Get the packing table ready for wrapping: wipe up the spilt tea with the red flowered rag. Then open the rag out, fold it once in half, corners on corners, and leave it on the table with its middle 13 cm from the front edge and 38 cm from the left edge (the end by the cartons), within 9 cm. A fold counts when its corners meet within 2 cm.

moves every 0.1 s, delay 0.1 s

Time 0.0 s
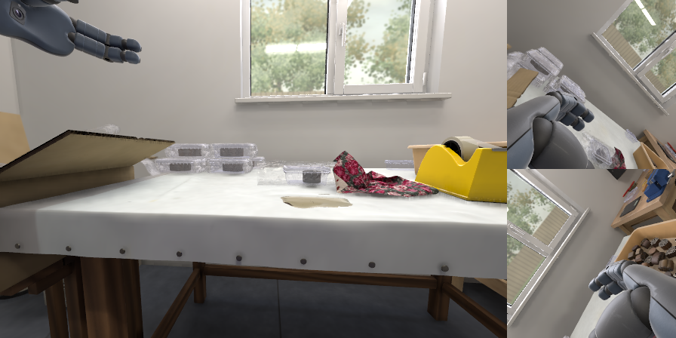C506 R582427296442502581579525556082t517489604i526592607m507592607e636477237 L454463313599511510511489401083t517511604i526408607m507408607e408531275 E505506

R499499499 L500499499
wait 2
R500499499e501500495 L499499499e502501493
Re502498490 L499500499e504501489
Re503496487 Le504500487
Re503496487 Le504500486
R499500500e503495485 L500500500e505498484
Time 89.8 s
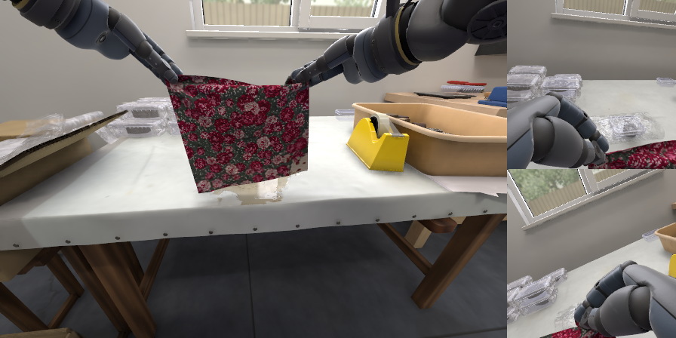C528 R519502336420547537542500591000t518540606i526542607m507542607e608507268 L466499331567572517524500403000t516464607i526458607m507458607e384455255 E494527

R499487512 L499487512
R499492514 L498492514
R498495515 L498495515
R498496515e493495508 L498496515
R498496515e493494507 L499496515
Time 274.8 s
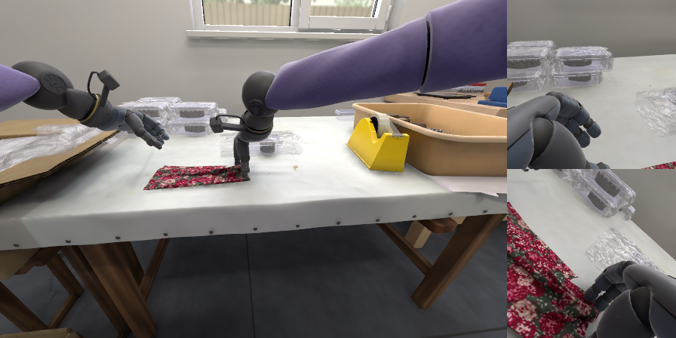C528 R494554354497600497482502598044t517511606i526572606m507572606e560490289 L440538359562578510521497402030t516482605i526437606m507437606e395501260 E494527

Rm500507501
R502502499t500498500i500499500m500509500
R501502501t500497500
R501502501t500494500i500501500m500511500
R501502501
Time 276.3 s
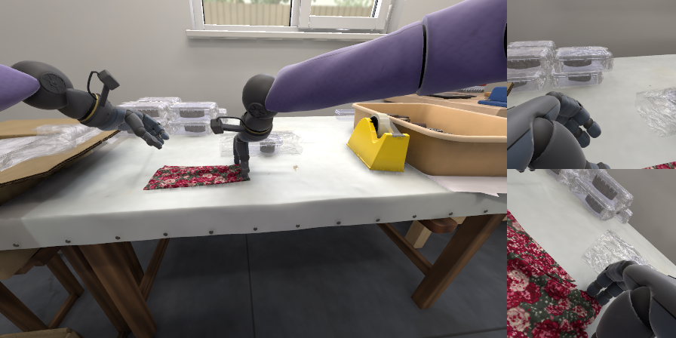C528 R494554356496600500482500598062t517503606i526581606m507581606e559491289 L440538359562578510521497402030t516482605i526437606m507437606e395501260 E494527

Rt500514500i500488500m500493501
Rt500509500i500492500m500495500
Ri500494500m500496500
Ri500495500m500497500
Rt500500499
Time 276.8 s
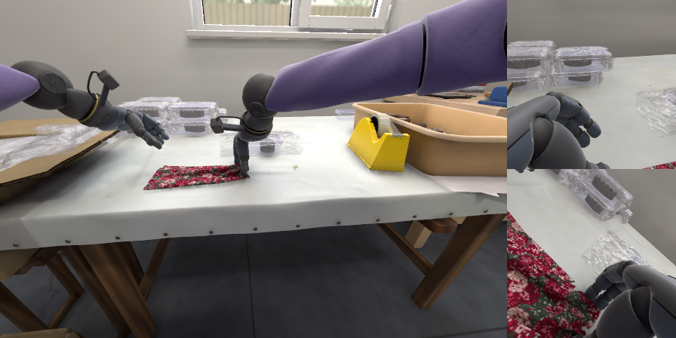C528 R494554356496600500481500598043t517514606i526574606m507574606e559491289 L440538359562578510521497402030t516482605i526437606m507437606e395501260 E494527

R502501498m500498500
R501499498m500498500
R501497498t500499500
R501493498i500498500
R502487498
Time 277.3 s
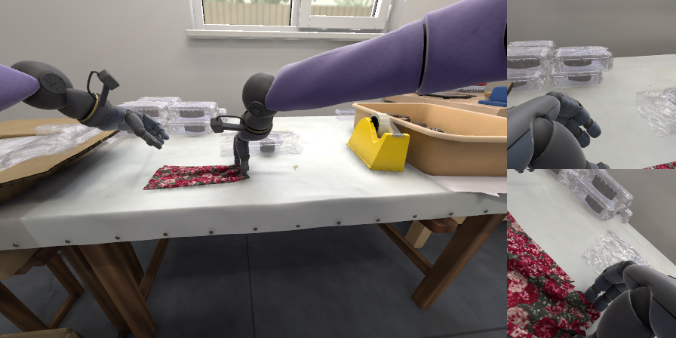C528 R494553356497600499481500598041t517514605i526571607m507571607e559490289 L440538359562578510521497402030t516482605i526437606m507437606e395501260 E494527

R502482497501500500500
R505479496502498502500
R511478497503496504500e521489502
R517478497505494506500t500489500i500507500m500507500
R520481496506493508500
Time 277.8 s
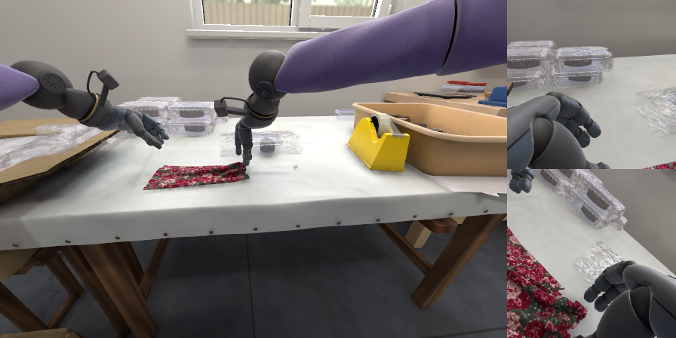C528 R497544355493600503478496597041t517514605i526571606m507571606e570485289 L440538359562578510521497402030t516482605i526437606m507437606e395501260 E494527

R518485497506493508500i500506500m500506500
R513490498504495505500
R506494498
R501497498500499501500
hold
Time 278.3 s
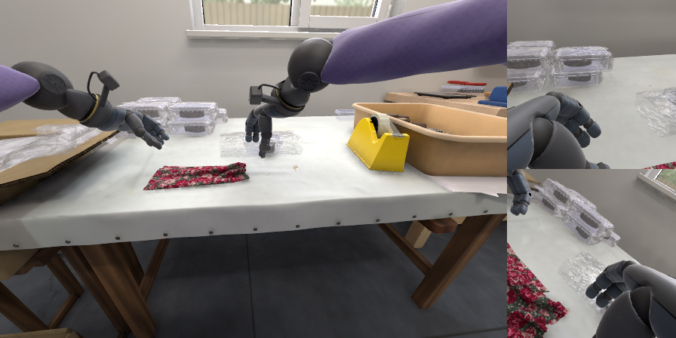C528 R503538355483598509470486594059t517503605i526578607m507578607e580485288 L440538359562578510521497402030t516482605i526437606m507437606e395501260 E494527

hold
R499501501500502500500t500509500i500493500m500493500
R496504502500503499500t500513500i500488500m500488500
R491508505499506498500i500488500m500488500
R487511508497508498500t500504500i500495500m500495500
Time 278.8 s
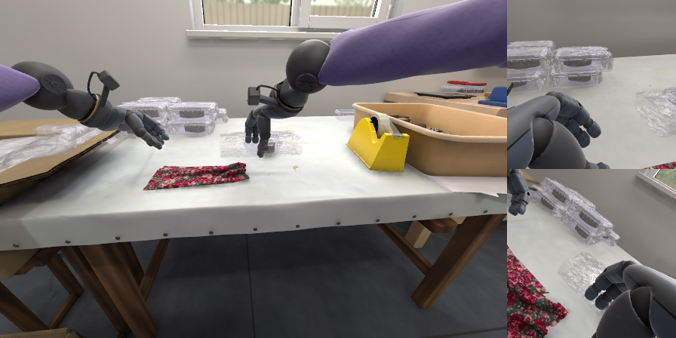C528 R502540356484598509473487595042t517512605i526569607m507569607e576486289 L440538359562578510521497402030t516482605i526437606m507437606e395501260 E494527

R484513510497509498500t500502500i500497500m500497500
R484513510498509498500i500498499
R487512508498508498500t500509499i500492498m500495499
R491510505498506499500t500502500i500497500m500499500
R496506502499504499500t500509499i500493499m500496500
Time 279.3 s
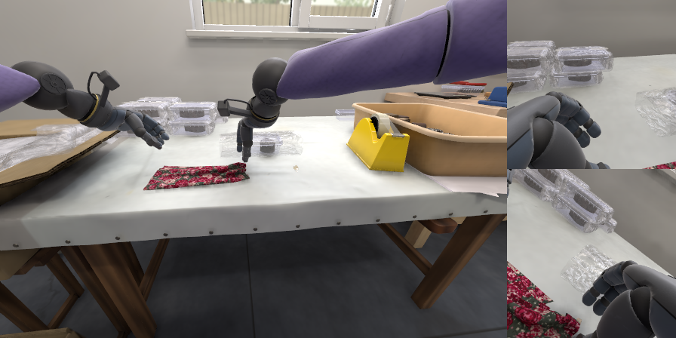C528 R494547361489599506488493599028t517519605i526562606m507562606e560490289 L440538359562578510521497402030t516482605i526437606m507437606e395501260 E494527

R499503500t500497501i500502501m500502501
R500502499
hold
hold
hold
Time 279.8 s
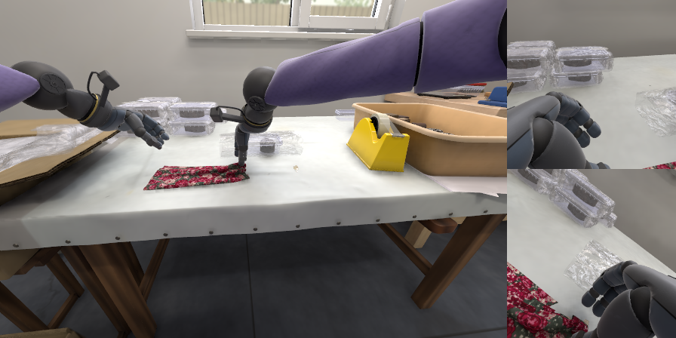C528 R493549362489599506490493599031t517517606i526563607m507563607e558491288 L440538359562578510521497402030t516482605i526437606m507437606e395501260 E494527

R501500499t500502500i500499500m500499500
R501501499499500499500
R501503499498500497500
R501505499497500496500i500499500m500499500
R500505498497500497500
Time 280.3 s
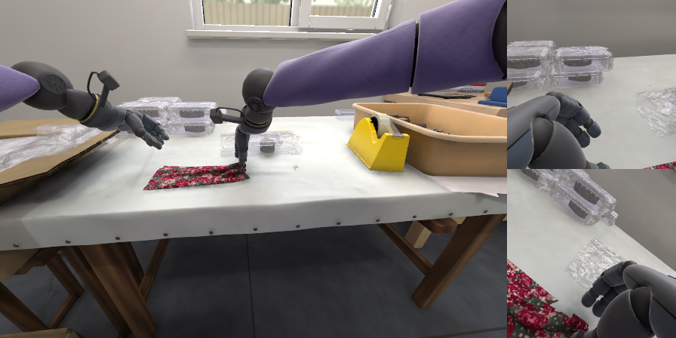C528 R493551362492600503490496599028t517518606i526563607m507563607e555491288 L440538359562578510521497402030t516482605i526437606m507437606e395501260 E494527

R501504498
R501503498500500499500
R502503499
hold
R501500499
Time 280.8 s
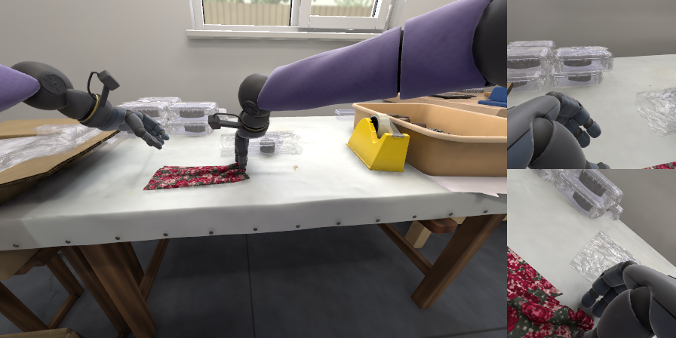C528 R494554362495600501490498599028t517519606i526562607m507562607e553492287 L440538359562578510521497402030t516482605i526437606m507437606e395501260 E494527

hold
hold
Rt499506500i500494500m500494500
hold
Ri500494500m500494500
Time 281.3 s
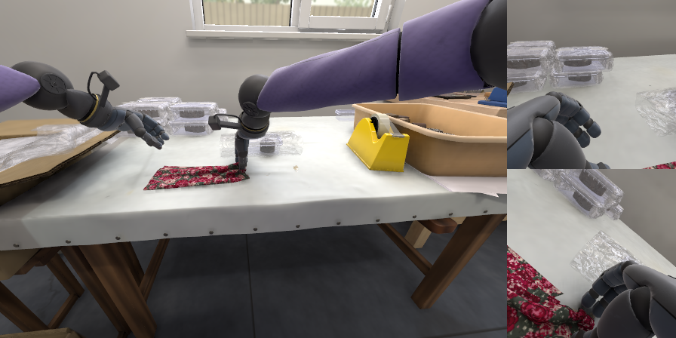C528 R494554362495600501490498599024t517519606i526559607m507559607e553492287 L440538359562578510521497402030t516482605i526437606m507437606e395501260 E494527

Rt500506500i500494500m500494500
Rt500507500i500494500m500494500
Rt500507499i500494500m500494500
R501500499t500509499i500494500m500494500
Rt500508499i500494500m500494500
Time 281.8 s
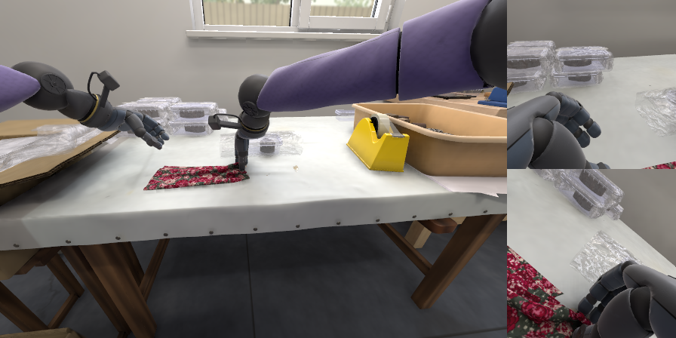C528 R494554362495600501490498599009t517525606i526550607m507550607e552492287 L440538359562578510521497402030t516482605i526437606m507437606e395501260 E494527

Ri500494500m500494500
Rt500506500i500494500m500494500
Rt500506500i500494500m500494500
Rt500507499
R501500498t501510497i500494497m500495498
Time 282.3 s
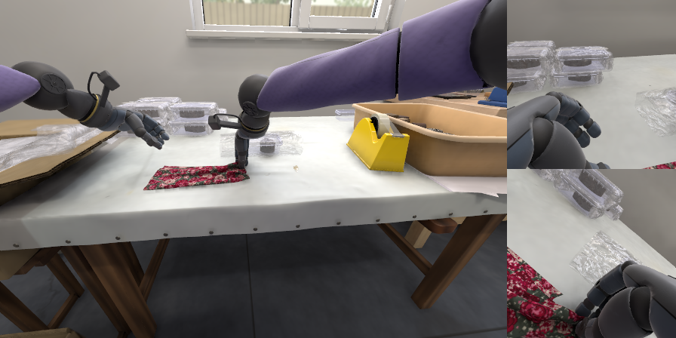C528 R493554362495600502490498599000t517531607i526544608m507543608e552492287 L440538359562578510521497402030t516482605i526437606m507437606e395501260 E494527

Rt502523491i500485491m500490495
Rt504534483i500478485m500486492
Rt505537479i500476482m500485491
Ri500476483
hold
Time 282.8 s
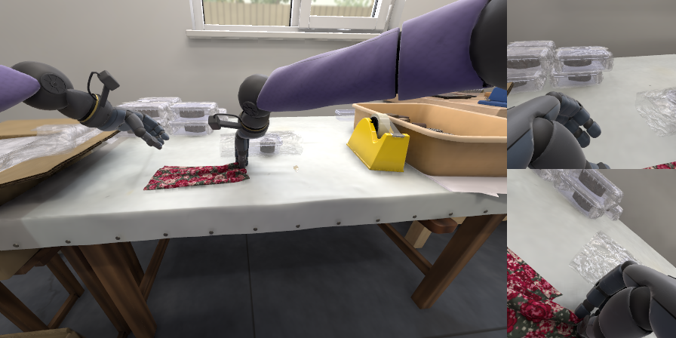C528 R493554362495600502490498599000t516533606i526542607m507542607e552492287 L440538359562578510521497402030t516482605i526437606m507437606e395501260 E494527

R500500499t506535480
hold
hold
hold
R500500499
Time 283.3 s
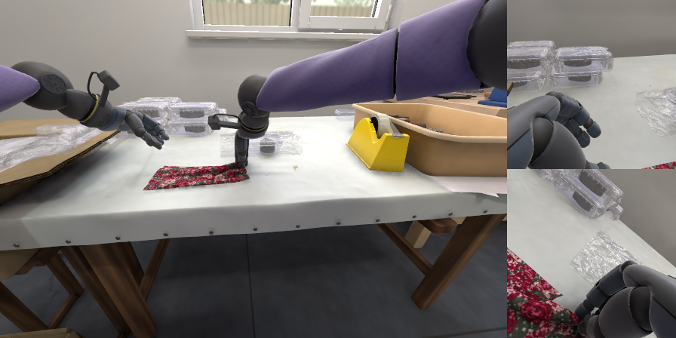C528 R493554363495600502490498599000t516533606i526542607m507542607e552492287 L440538359562578510521497402030t516482605i526437606m507437606e395501260 E494527

hold
hold
hold
hold
hold
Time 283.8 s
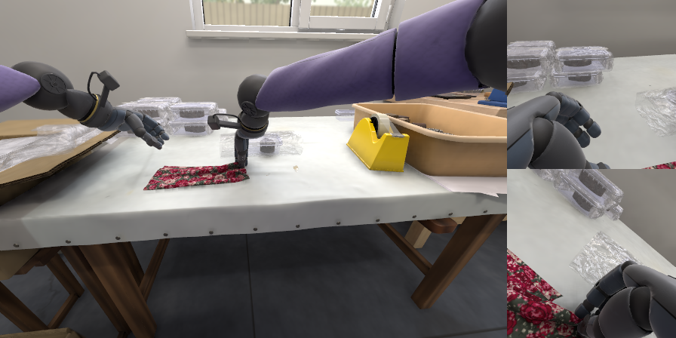C528 R493554363495600501490498599000t516533606i526542607m507542607e551492287 L440538359562578510521497402030t516482605i526437606m507437606e395501260 E494527

hold
hold
hold
hold
R501499499
